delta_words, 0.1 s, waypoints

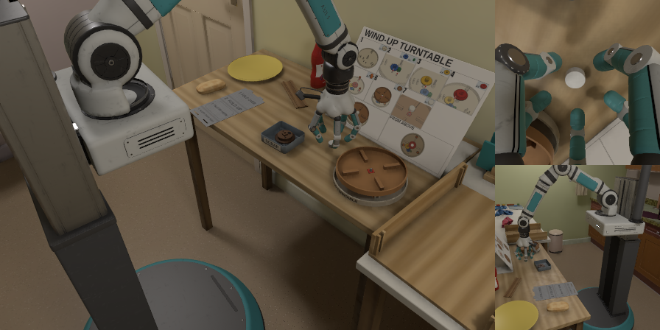R 194 738 974, 0 100 0, 96 0 28, 62, tips 0 -39 147, 37 -12 147, 23 32 146, -23 32 146, -37 -12 147. Camera 773, -4 65 76, 100 7 0

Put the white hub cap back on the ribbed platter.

R right 1 down 11 close 16t500510500i490503500m494492500r506492500l510503500
